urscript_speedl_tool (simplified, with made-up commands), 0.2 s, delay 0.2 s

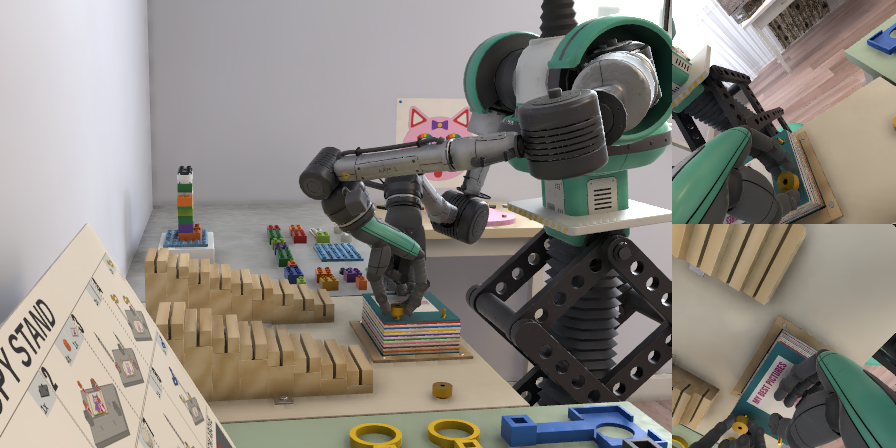R 99 297 1211, 1 35 -94, -6 94 35, 14, tips 15 32 124, 21 61 125, 4 62 126, -13 62 121, -28 64 110. L 92 315 1113, 1 100 0, -97 1 -24, 15, tips 16 -32 124, 24 -63 124, 5 -63 124, -10 -43 56, -22 -42 51. Base. Camera 391, 0 17 98, 100 -1 0

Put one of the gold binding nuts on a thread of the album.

right: speedl(in_tool([0.000, 0.000, 0.000, 0.00, 0.00, 0.00]), a=5)
right: rq_move(209)
right: set_thumb([0.000, 0.000, 0.000])
right: set_index([0.000, 0.000, 0.000])
right: set_middle([0.000, -0.004, -0.006])
right: set_ring([0.000, 0.000, 0.000])
right: set_little([0.000, 0.000, 0.000])
left: speedl(in_tool([0.003, -0.005, 0.000, 0.00, 0.03, 1.27]), a=5)
left: rq_move(252)
left: set_thumb([-0.009, 0.069, 0.040])
left: set_index([0.007, -0.035, 0.014])
left: set_middle([0.003, -0.032, 0.017])
left: set_ring([0.000, 0.000, 0.000])
left: set_little([0.000, 0.000, 0.000])
set_base([0.000, 0.000, 0.00])
